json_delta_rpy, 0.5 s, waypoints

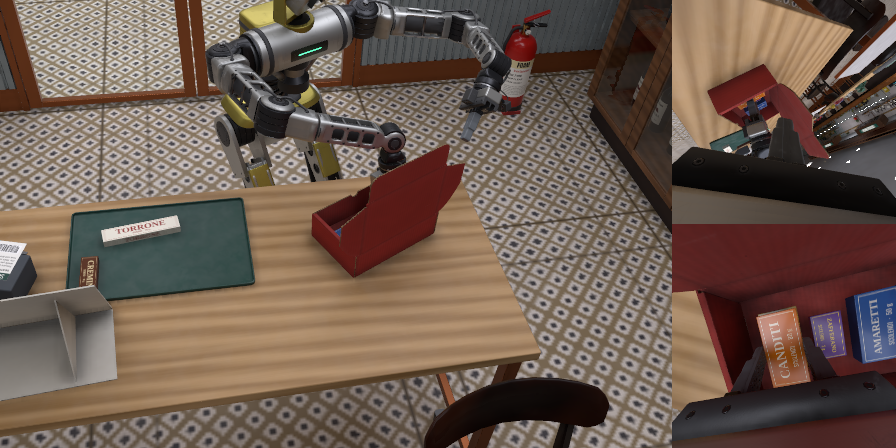R 531 -11 56, 24 1 -97, 4 -100 0, 51. L 542 190 219, 39 -73 -55, 74 -11 67, 0. Base. Camera 1503 -979 1377, -55 44 -71, 58 81 5

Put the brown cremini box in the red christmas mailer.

{"right": {"position": {"x": -0.5, "y": -0.5, "z": -6.4}, "rotation": {"roll": 0.1, "pitch": -0.1, "yaw": 0.0}, "grip": 0.57}, "left": {"position": {"x": -0.1, "y": 0.0, "z": 0.2}}, "base": {"forward": -0.1, "left": 0.0, "turn_left": 0.0}}
